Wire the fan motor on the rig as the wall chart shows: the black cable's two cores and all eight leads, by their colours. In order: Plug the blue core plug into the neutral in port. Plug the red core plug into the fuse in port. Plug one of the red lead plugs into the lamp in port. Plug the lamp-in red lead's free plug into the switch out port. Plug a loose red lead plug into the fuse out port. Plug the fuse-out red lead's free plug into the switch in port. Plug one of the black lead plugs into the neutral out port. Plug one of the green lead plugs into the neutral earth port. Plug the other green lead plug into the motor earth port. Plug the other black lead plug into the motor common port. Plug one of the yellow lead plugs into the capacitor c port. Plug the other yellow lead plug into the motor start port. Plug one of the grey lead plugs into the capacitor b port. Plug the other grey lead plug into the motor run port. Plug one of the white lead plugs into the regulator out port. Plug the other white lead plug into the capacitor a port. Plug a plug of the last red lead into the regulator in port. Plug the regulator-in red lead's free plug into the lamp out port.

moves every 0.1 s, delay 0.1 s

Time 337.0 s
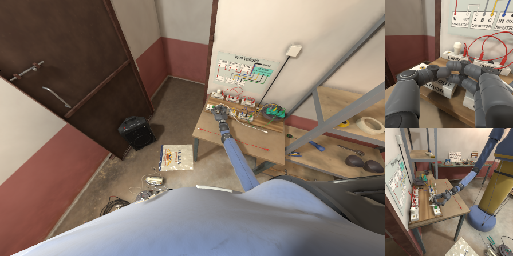C557 R560719450495509599600496506000t500493656i515504657m485504658e582686257

Rt500506497
Rt500505498i500496499m500495498
Rt500502499i500499500m500498499
Rt500499501i500502502m500501501
Rt500498501i500503502m500502501
Rm500501500
hold
Ri500501500
Rt500501500i500499500
Rt500503499i500497499m500498499
R499496497t500500499i500500499m500500499
R499494495t500494500i500507500m500507500
R500492494495500500500t500489501i500511501m500511500
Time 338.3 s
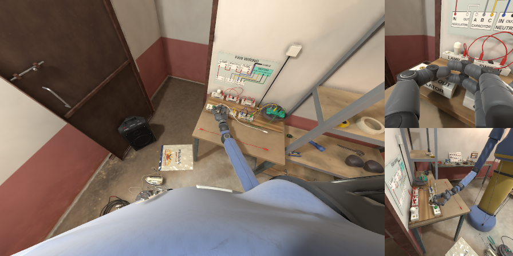C557 R560718449495509599600496506000t500492657i515506659m485506659e582686256

R500491493490501499500i500511501m500511501
R499489494483501499500t500494501
R497490495477501499500i500503500
R497489497474502499500m500501500e508496517
R497490498474502499500
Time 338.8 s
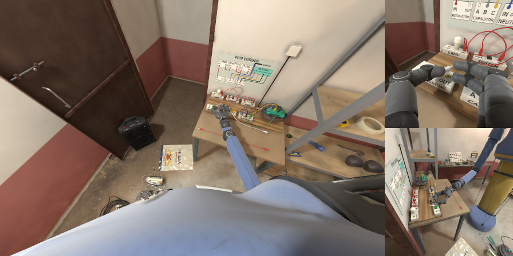C557 R560715446497536593600497505014t500481659i515518660m485518660e585685257

R496488499473502500500
R495488500473503500500
R494487502476503500500
R493488503481503501500e476496538
R493489503487503501500
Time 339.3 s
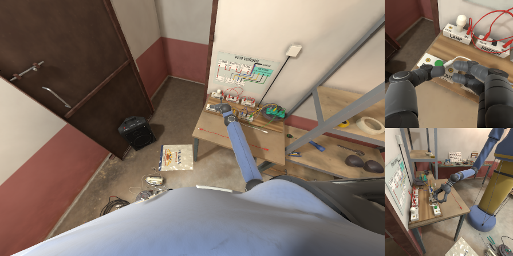C557 R558712446500569572600498502015t500481659i515518660m485518660e581684271

R494490503492502501500
R496494501495501500500
hold
R499499499
hold
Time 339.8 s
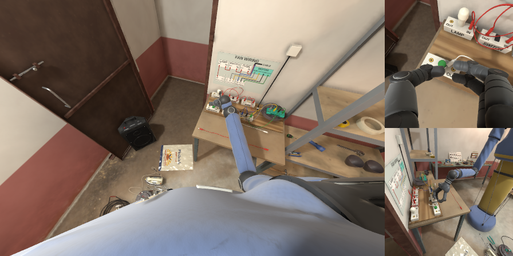C557 R556709446501579561600500499015t500481659i515518660m485518660e575683279

hold
hold
R499492489500503501500t500497500i500503500m500503500
R500486479498508502500
R500482481494516505500
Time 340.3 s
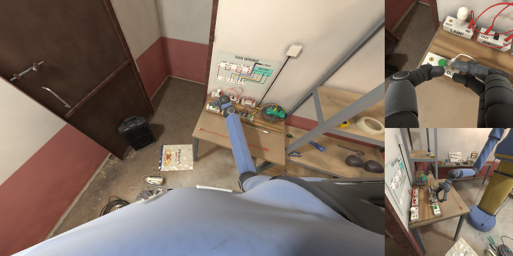C557 R556706442503580560600501493019t500479659i515520660m485520660e575683276

R500482492490523506500
R501486506486526507500
R502493517483526507500
R502499524480525509500
R503504526479523509500
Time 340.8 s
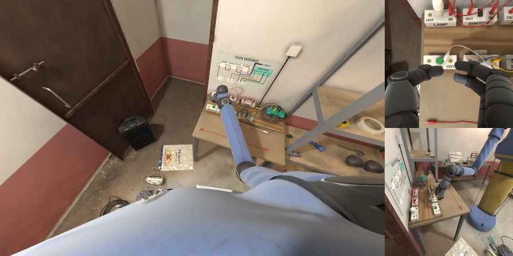C557 R558703446511593535587508451020t500478659i515521660m485521660e570676298

R502510524478520510500
R503515521478518511500
R501517514481515511500
R500517509485512509500
R500516503491507505500
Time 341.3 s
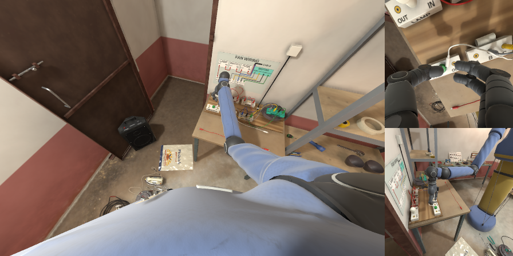C557 R559712454496600498567501426020t500478659i515521660m485521660e556661325

R500512501
R500506499
R499501499
hold
hold
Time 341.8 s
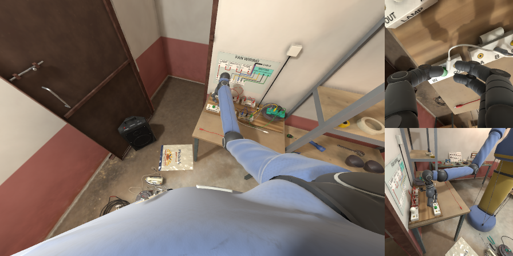C557 R559716455495600495565500424020t500478659i515521660m485521660e555659327

R499498499
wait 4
R500498499
hold
R500498499
hold
hold
R499486499
R499473499
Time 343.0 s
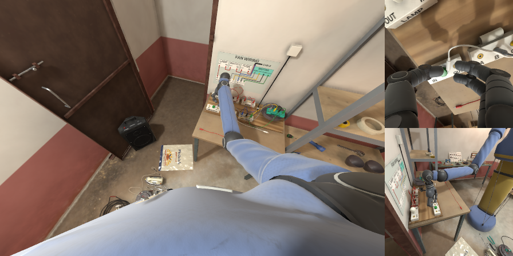C557 R559716454495600495565500424020t500478659i515521660m485521660e556660327

R500463499
R500462499
R500474500
R499490499
hold
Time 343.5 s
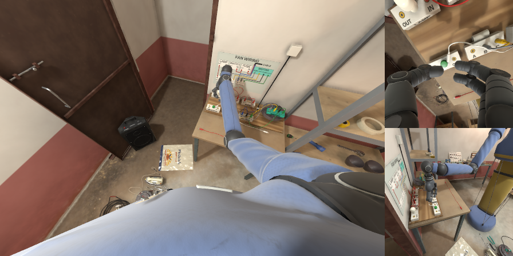C557 R560701455495600496565500424020t500478659i515521660m485521660e558658329

R498499499
hold
hold
hold
R499516499t500502500i500498500m500498500
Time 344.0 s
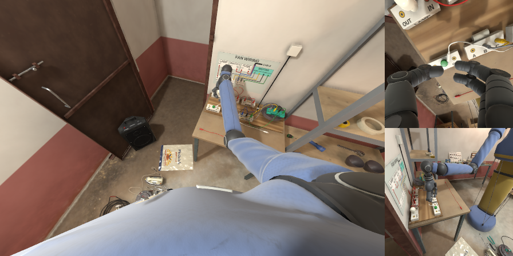C557 R559701455495600495566500424020t500478659i515521660m485521660e557658329

R499534499500501500500
R499544499
R500541499501501500500
R500530498501501500500
R499517498
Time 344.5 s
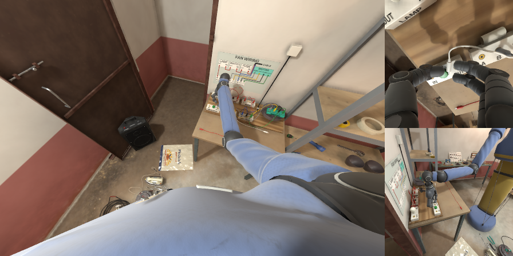C557 R559720455494600495564500423017t500480659i515519660m485519660e555659327

R499508499
R499506499
hold
R499500499
hold
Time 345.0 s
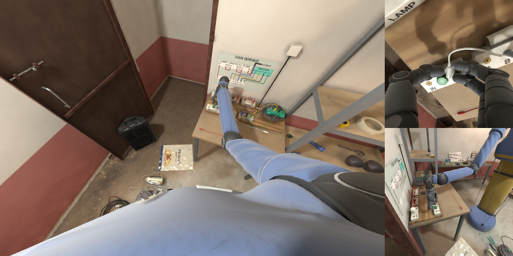C557 R559724455495600496564500423017t500480659i515519660m485519660e554659327

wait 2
Rt500504500i500495500m500495500
hold
Rt500504500i500495500m500495500
Rt500504500i500495500m500495500
Rt500504500i500495500m500495500
Rt500504500i500495500m500500499
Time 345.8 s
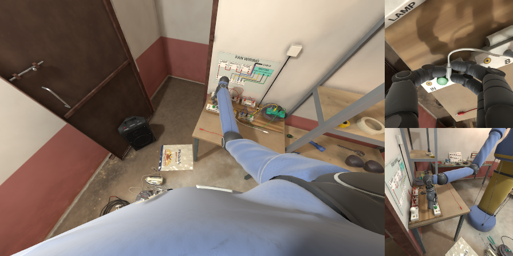C557 R559724455495600496564500423005t500485659i515512660m485513661e554660327

Rt500500499i500498500m500498499
Rt500502498i500499499m500496498
Rt500505496i500497497m500494497
Rt500507496i500495497m500492497
R499497499
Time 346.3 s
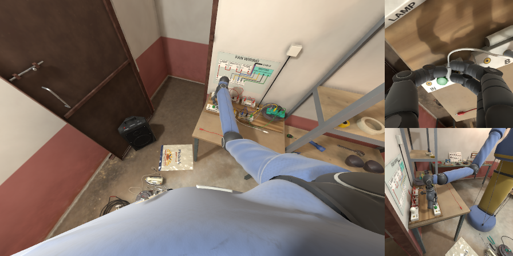C557 R559724455495600496564500423003t500486658i515510660m485513661e554660327

R499494499
R500492498m500492496
R500490498
R500487498m500493496
R499483499
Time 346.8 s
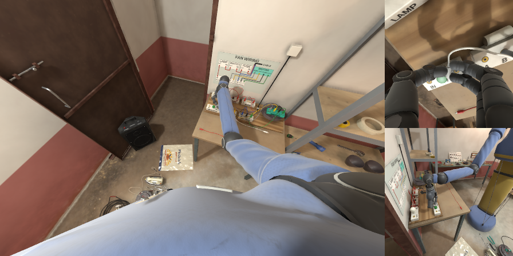C557 R559722454495600496564500423003t500486659i515510660m485512661e555660327

R500486499
R500492499
hold
R499498499
hold
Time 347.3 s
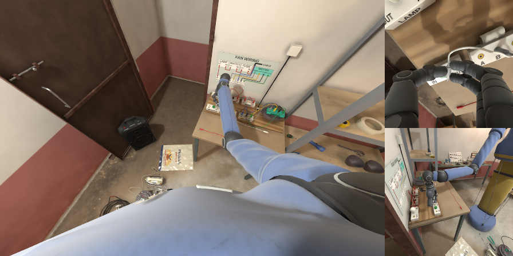C557 R560717454495600496564500423003t500486659i515510660m485512661e555660327

R499494498501497500500
R499488497503492499500
R500484496507485498500
R500483495512478496500
R500486494516476495500
